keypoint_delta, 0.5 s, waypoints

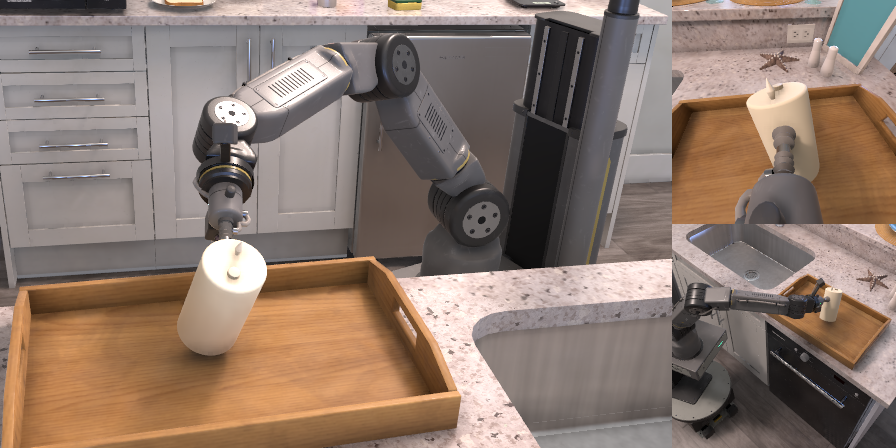R -98 467 827, 11 39 -92, -95 -22 -21, 0. Base. Camera 605, 2 45 89, 100 -5 0

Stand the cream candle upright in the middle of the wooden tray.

R481546514532426490532433488 B500500500
